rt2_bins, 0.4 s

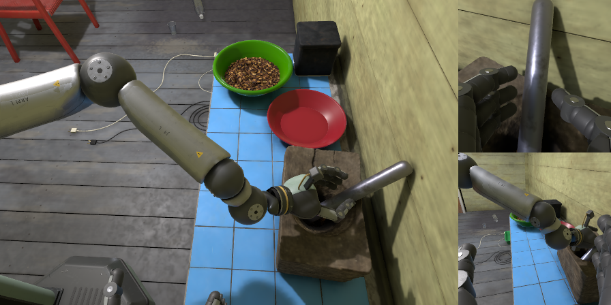R 550 26 365, 20 98 -7, 98 -19 9, 126, tips 0 -75 145, 23 74 147, 0 74 147, -23 74 147. L 866 279 182, 90 31 -32, 32 -95 0, 37, tips 0 28 145, 23 -27 147, 0 -27 146, -23 -27 147. Camera 660 -28 791, -7 55 -83, 100 6 -5

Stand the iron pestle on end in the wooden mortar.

0 128 128 128 128 128 128 0 128 128 128 128 128 128 128 128 128 128 128 128 167 139 136 116 164 119 161 128 128 128 128 128 128 128 128 128 128 128 128
